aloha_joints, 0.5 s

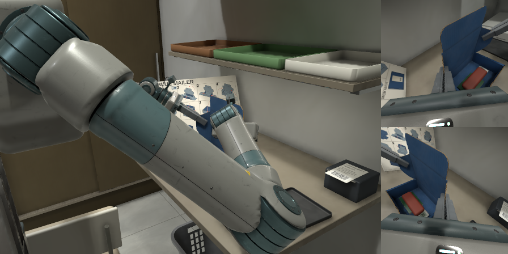R joints 41 32 -64 116 21 -54 35, 634 2 167, 63 54 -56, 66 -75 2, 3. L joints 11 45 -20 119 48 -51 -1, 625 246 167, 69 -47 -56, -58 -82 -2, 3. Torso joints 909. Base. Camera 41 -753 581, 43 83 -35, 88 -48 -5
[0.200, 0.785, -0.345, 2.073, 0.833, -0.888, -0.011, 0.02, 0.721, 0.561, -1.120, 2.028, 0.369, -0.946, 0.613, 0.02, 0.909, 0.000, 0.000, 0.000]

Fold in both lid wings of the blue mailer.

[0.101, 0.482, -0.281, 2.228, 0.216, -1.165, 0.354, 0.04, 0.557, 0.329, -1.049, 2.066, -0.100, -1.353, 0.881, 0.04, 0.909, 0.000, 0.000, 0.000]
